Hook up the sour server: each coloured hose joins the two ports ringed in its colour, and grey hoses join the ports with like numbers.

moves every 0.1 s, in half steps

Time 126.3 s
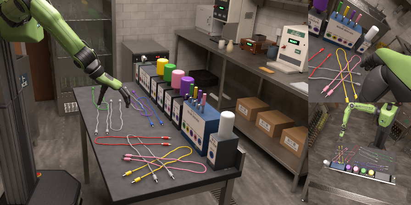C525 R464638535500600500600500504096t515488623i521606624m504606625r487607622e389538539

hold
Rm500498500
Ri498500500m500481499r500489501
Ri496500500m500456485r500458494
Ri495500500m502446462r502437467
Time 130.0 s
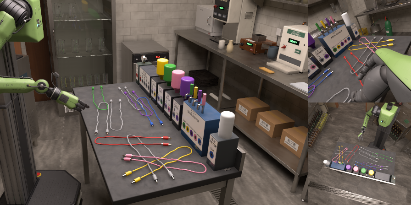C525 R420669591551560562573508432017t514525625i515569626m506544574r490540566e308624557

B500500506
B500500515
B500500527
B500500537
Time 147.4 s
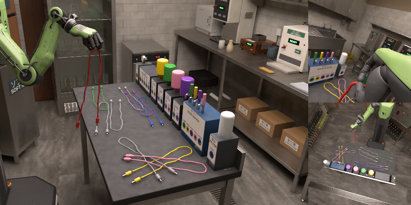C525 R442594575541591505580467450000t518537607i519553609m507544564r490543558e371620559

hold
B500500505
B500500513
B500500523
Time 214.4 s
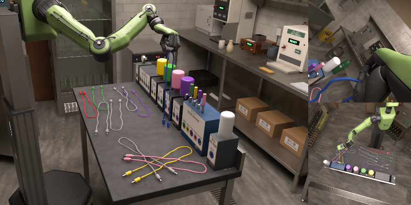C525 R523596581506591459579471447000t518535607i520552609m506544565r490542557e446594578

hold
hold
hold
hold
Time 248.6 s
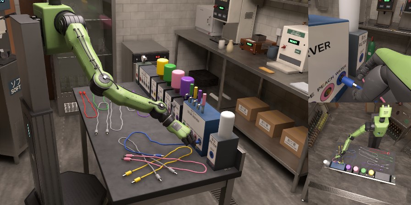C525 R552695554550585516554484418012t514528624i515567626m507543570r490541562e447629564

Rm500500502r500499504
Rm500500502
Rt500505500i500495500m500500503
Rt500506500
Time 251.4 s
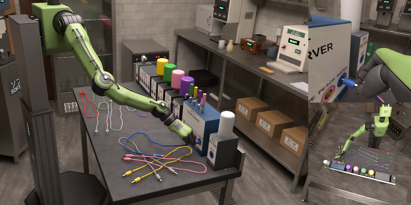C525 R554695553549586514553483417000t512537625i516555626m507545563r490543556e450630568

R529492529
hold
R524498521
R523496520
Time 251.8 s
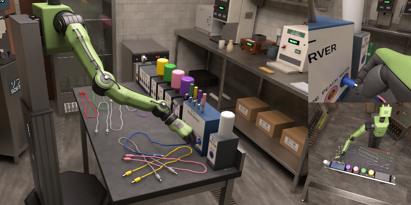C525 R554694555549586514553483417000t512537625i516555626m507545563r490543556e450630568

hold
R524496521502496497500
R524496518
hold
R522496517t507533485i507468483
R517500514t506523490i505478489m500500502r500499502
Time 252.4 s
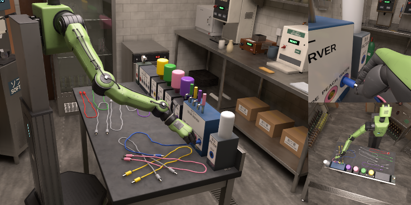C525 R554694555549586514553483417000t512537625i516555626m507545563r490543556e450630568

R511504509t504503497i501498497m500498506r500499505
R504504505t503489500i499513499m500499510r500498509
R499502502t503487500i499515499r500498508
R493498500t502487501i499515501m499500505
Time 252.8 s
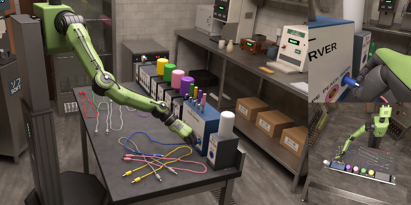C525 R555695555550585516555483418010t515529624i515565625m507544572r490541564e449629566

R487494491t501494500i500507500
R480476480499502497500t500499500i500501500
R478456476496504495500i500498500m500500501
R471444490495502497500
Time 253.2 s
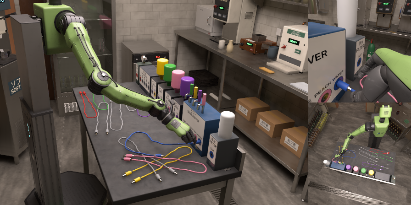C525 R551690551552585514553481417018t515524624i515571625m506543574r490540566e445624559

R462444513494500498500
R449456541494500501500
R439472563495500504500
R433486573498500506500
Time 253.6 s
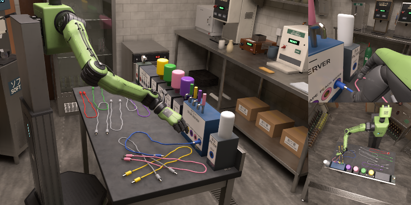C525 R540680558551585510553478418018t515524624i515570625m506543574r490540566e443610548

R427494574500502507500
R425496573500502507500
R424496572502502508500
R428494565503500507500
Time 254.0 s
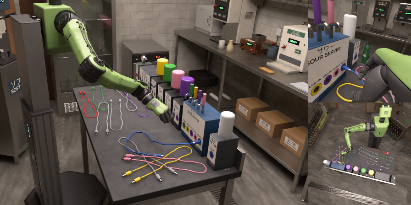C525 R524678574547587510553480417018t515524624i515570625m506543574r490540566e441606546

R435492558503500507500
R447492547501500506500
R458494535502500504500
R476496518
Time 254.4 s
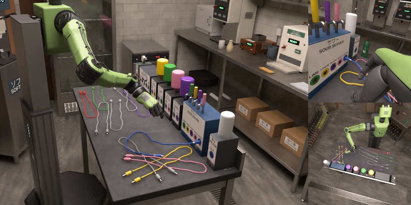C525 R512676584544589511553484417018t515524624i515570625m506543574r490540566e439608545

hold
hold
hold
hold
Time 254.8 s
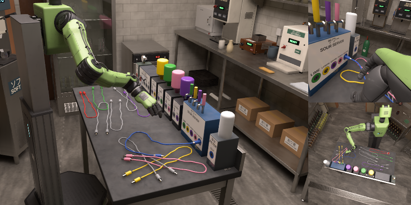C525 R512676585544589511553484417018t515524624i515570625m506543574r490540566e439608545

hold
R499500502
R501502503499500502500
hold
R500500500500500500500
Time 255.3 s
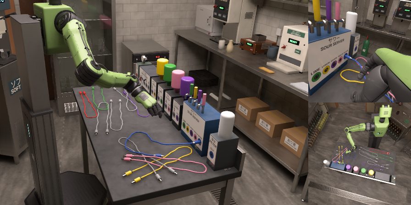C525 R512676585543590511554484417018t515524624i515570625m506543574r490540566e438609545

hold
hold
R499474502495502497500
R499450502491504492500
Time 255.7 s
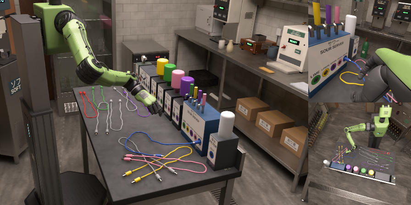C525 R512672585545589509552481417018t515524624i515570625m506543574r490540566e439607545

R498440503491504489500
R497444505489504491500
R498464503493504493500
hold
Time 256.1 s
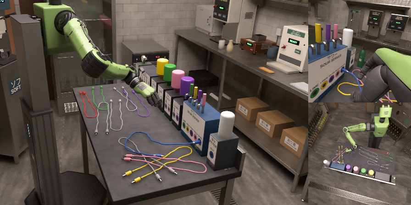C525 R511663586551586502549473417018t515524624i515570625m506543574r490540566e445600545

R500498500
hold
B500500501
B497500507
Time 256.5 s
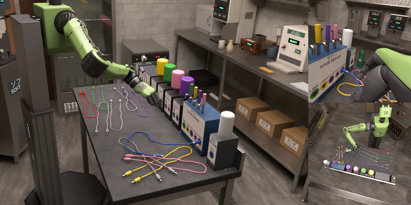C525 R511663586551586502549473417018t515524624i515570625m506543574r490540566e445600545

B493500518
B488500531
R499498502500500500500 B483499542
B479499553
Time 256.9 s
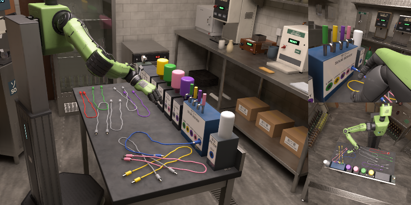C525 R512663598550586508557473422018t515524624i515570625m506543574r490540566e449601549

B476499561
B473498567
B471498573
R499500502500498500500 B470498574
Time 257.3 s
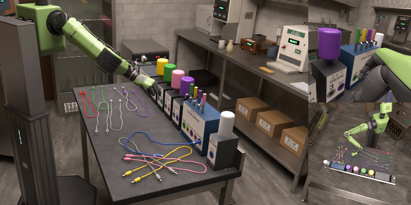C525 R509663622548586518572473436018t515524624i515570625m506543574r490540566e457601560

B470498574
B470498574
B472498569
B475498563
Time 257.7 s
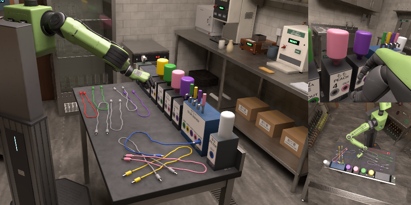C525 R500663645542586528585473454018t515524624i515570625m506543574r490540566e463601574

B478499554
R502500501 B481499545
R501500498 B486499535
B491499524
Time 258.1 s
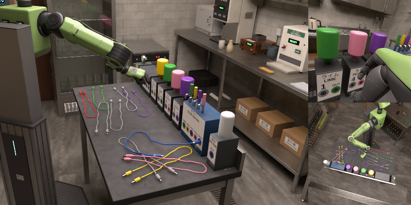C525 R492662657538586534590473466018t515524624i515570625m506543574r490540566e465600583

B496500510
R502502501500502500500 B495500501
B488500499
R499500497500500500500 B476500499
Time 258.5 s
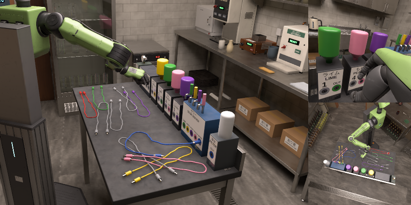C525 R492663655538586533590473466018t515524624i515570625m506543574r490540566e465601582

B465500498
B455500497
R497496493 B448500497
B442500497
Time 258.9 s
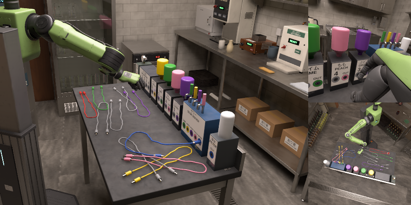C525 R486663634538586533590473466018t515524624i515570625m506543574r490540566e459601564

B438500497
B435500497
B434500497
B436500498
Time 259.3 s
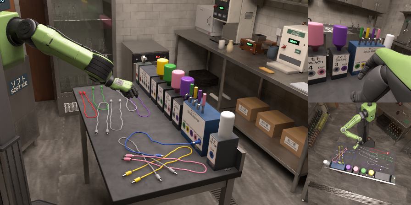C525 R479663609539586533590473465018t515524624i515570625m506543574r490540566e451600536

B439500498
B444500498
B451500498
B459500498
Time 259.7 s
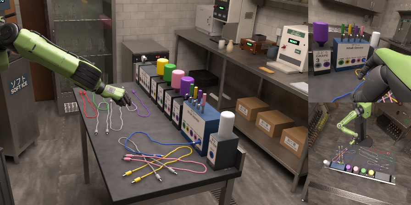C525 R471663582539586533589473464018t515524624i515570625m506543574r490540566e444600511

B469500499
B479500499
B490500500
hold
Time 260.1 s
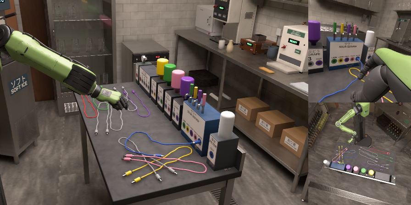C525 R468662574539586533589473464018t515524624i515570625m506543574r490540566e440600501

hold
R501502503 B500500500
R498512499e500512500
R498526496e500528500
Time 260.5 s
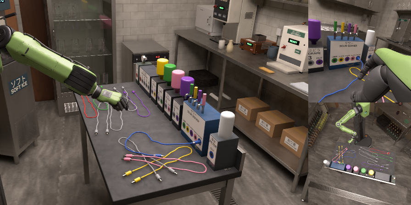C525 R469665574539586533589473464018t515524624i515570625m506543574r490540566e440601501

R498542499e498542499
R501554503e497550498
R501554503e497552498
R499548502e497548498
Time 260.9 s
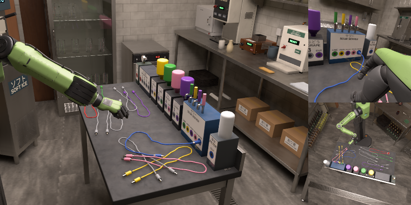C525 R469676574538587532590474464018t515524624i515570625m506543574r490540566e440611501

R497544501e498546499
R497540501e502540501
R499528502e505530503
R499512502
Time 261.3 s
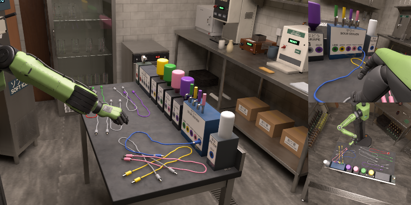C525 R469683574539586533589473464018t515524624i515570625m506543574r490540566e440620501

hold
hold
hold
hold
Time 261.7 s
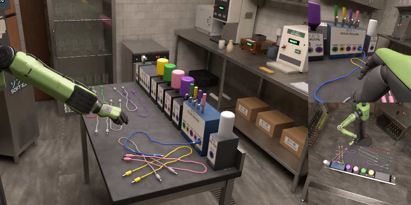C525 R469683574539586533589473464018t515524624i515570625m506543574r490540566e440620501

R513500494504508498500
R527498489506518494500
R534496482509526494500
R537498477510530492500
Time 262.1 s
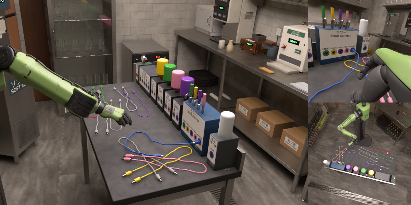C525 R474682572545584531584473453018t515524624i515570625m506543574r490540566e439623501

R541498474510532492500
R540500472510532492500
R539500470511534491500
R536502471512534493500
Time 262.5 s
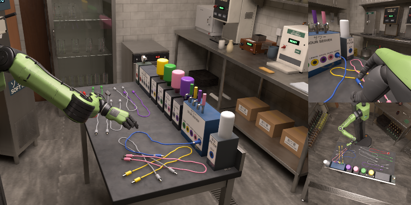C525 R484682565558578524565473429018t515524624i515570625m506543574r490540566e437629501

R535502473512534493500
R534502470510534492500
R534502470510534492500
R533504472510534492500
